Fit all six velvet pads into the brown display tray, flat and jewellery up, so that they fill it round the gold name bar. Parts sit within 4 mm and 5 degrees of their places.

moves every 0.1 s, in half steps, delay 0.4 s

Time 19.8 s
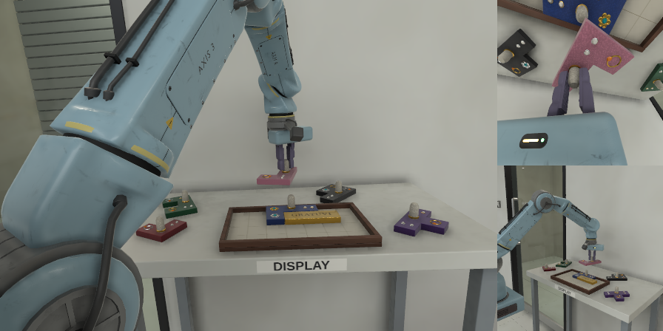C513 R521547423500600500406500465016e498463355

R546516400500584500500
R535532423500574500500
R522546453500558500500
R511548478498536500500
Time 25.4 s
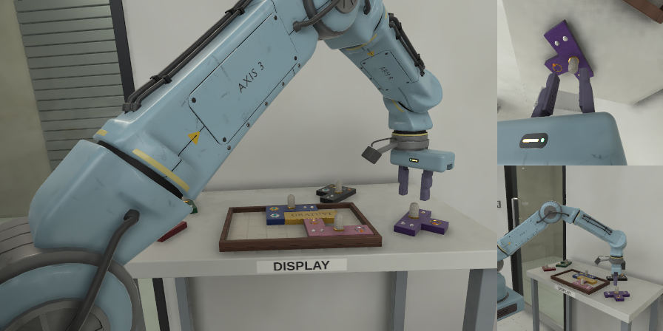C513 R580558396500600500449500586033e520475350

R504528500
R500520498
R500514498500500500478
R500508498
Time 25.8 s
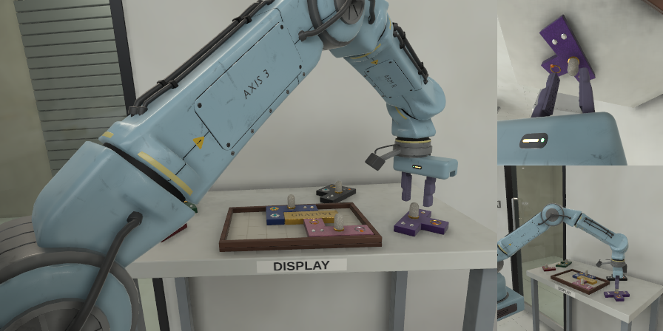C513 R582562396500600500449500586033e522478351

R500504500
R500502500
hold
hold
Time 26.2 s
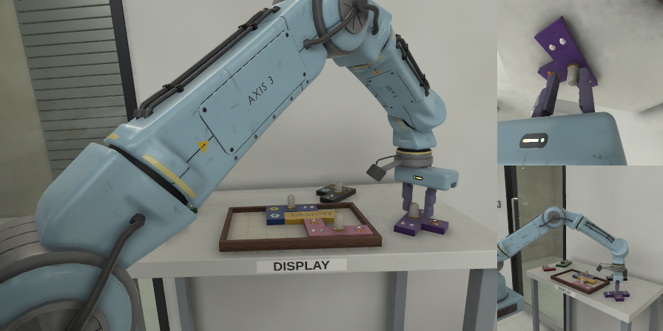C513 R582567396500600500449500586029e523480352

R500488502
R498468502500500500490
R490436500500496500500
R472416499500490500500
R434422499500482500500
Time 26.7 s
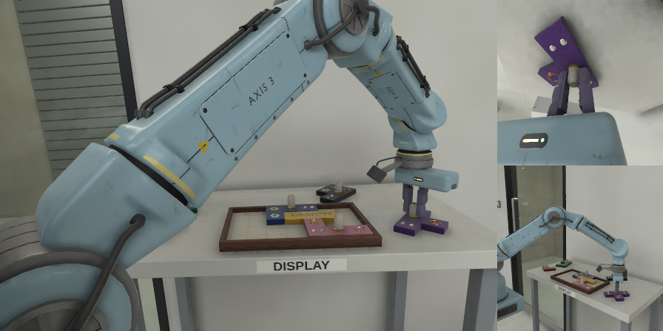C513 R582567396500600500449500586016e524480352

R400444500500476500500
R378470497500474500500
R370490499500474502500
R370500499500474502500
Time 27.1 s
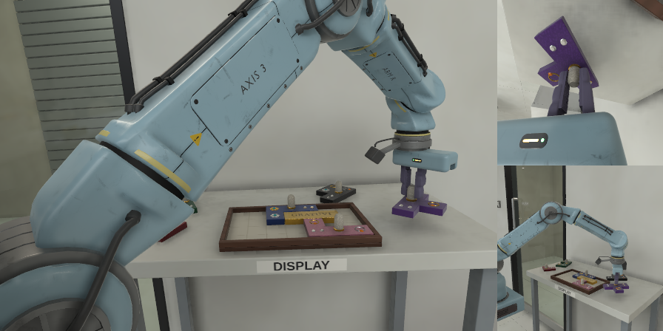C513 R580555396500600500446500584015e519474350

R368500499500474500500
R368500499498474500500
R370500499498474500500
R370500499500474500500
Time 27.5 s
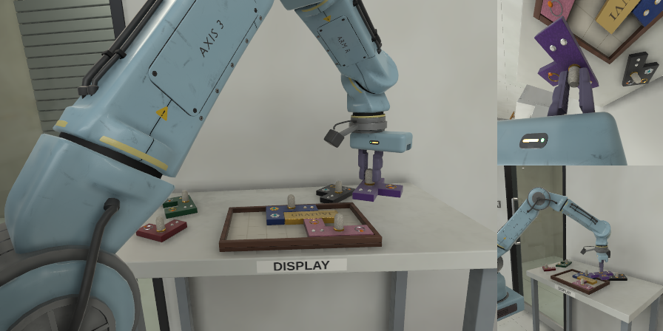C513 R555548396500600500432500573015e504459344

R370498499500474502500
R372502499500474502500
R378510499500474500500
R406530498500478500500
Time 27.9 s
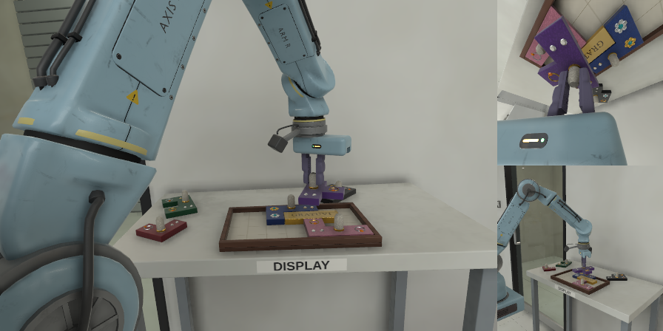C513 R526548396501600500419500558015e489450340

R436550500500482500500
R468550501500488502500e511512526
R490536500
R502522500500498500500
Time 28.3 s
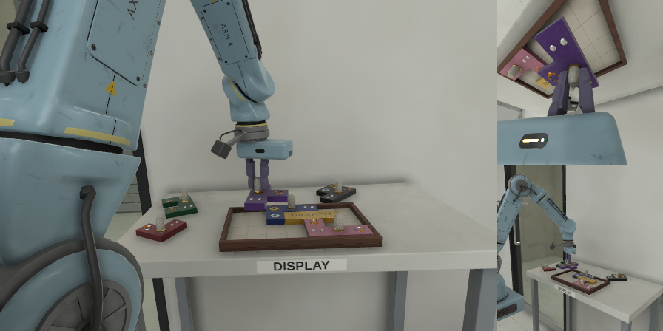C513 R498549396500600500409500541015e477445336

R500512500
R500504500
hold
hold
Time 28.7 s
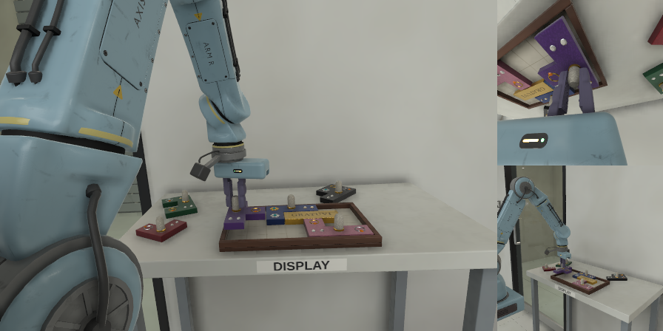C513 R490558395500600500405500532015e478447341

hold
hold
R500502500
hold
R500504500
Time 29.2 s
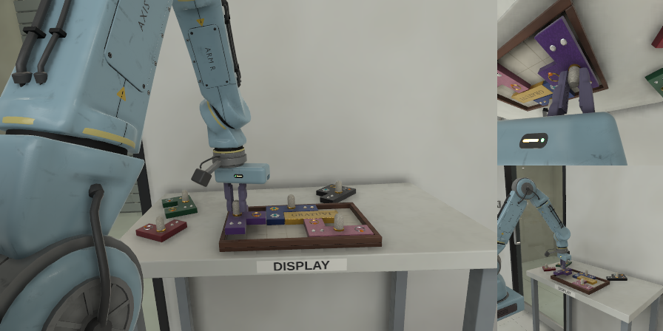C513 R490560396500600500405500531015e478448342

R500508500
R500510500
R500508500
R500506500
R500508500
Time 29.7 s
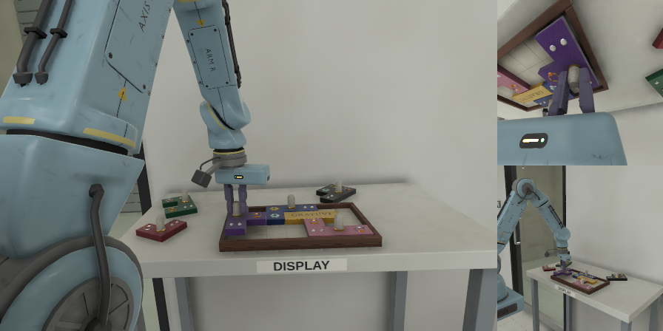C513 R490561396500600500405500531015e478448343

R500510500
R498510498
R498508498
R498508500
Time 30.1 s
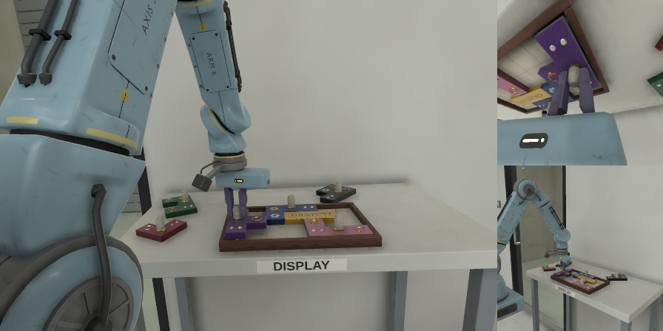C513 R490563396500600500405500531015e479449344

R498506500
hold
hold
R500500500500500500510
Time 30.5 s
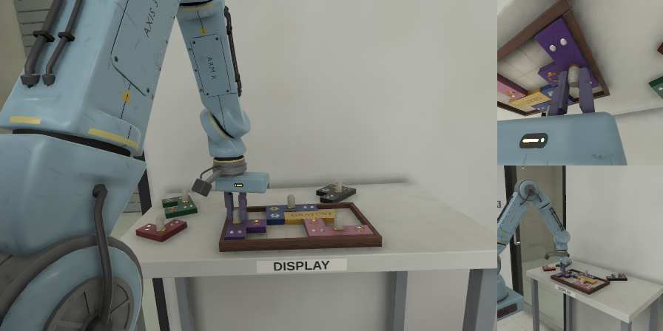C513 R489565395500600500405500531015e479450346

hold
hold
hold
R498492500
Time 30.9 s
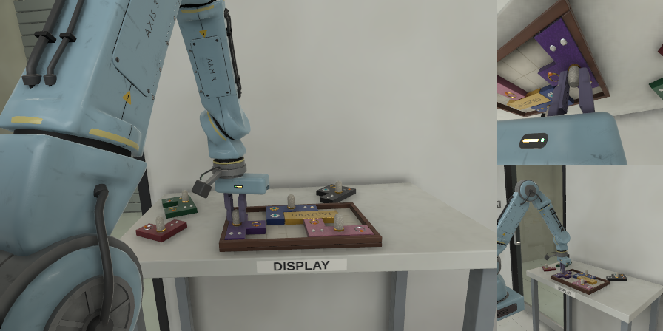C513 R489565395500600500405500531015e479450346

R496476502
R494460504
R494448504
R485450513500500500507
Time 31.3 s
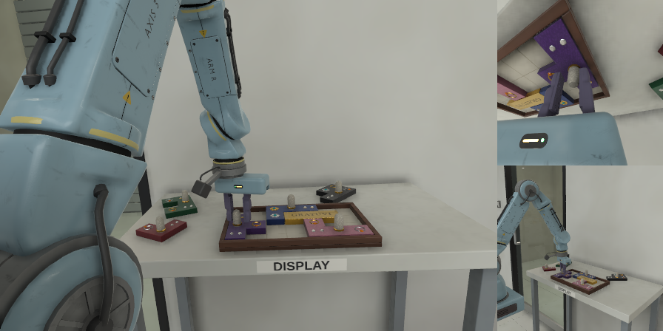C513 R489565395500600500405500531026e479450346

R471464533500502500500
R450482554498504500500
R429492573500506500500
R419498585500508500500
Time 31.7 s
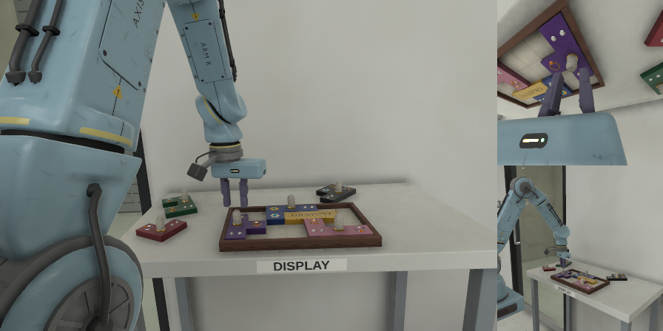C513 R488556396500600501405500531026e477447341

R417500587500508500500
R417502587500508500500
R419502583500508500500
R427506577500508502500
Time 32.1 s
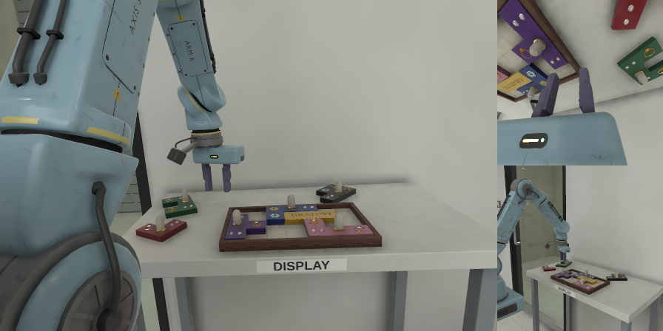C513 R475552409500600500406500535033e472448345

R440512564502506502500
R460518543
R479522521500502500500
R492520510
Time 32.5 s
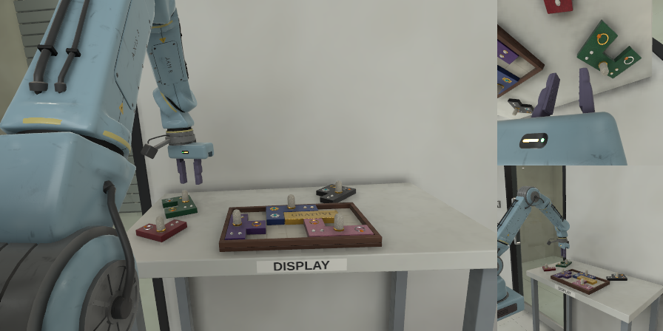C513 R457552428501600499409501541033e465455359

R498512504
R500506500
hold
hold
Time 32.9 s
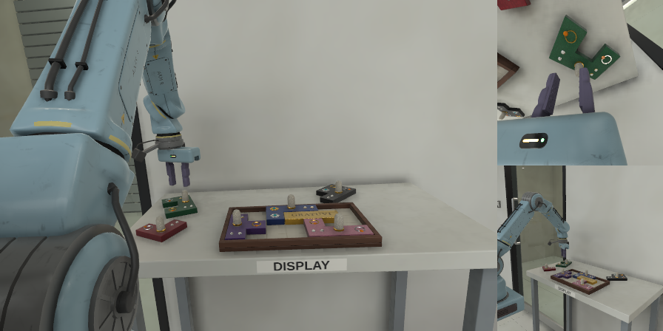C513 R450557436500600499410500543033e460462367

hold
R504502508
R507508516
R513520525
R513528529
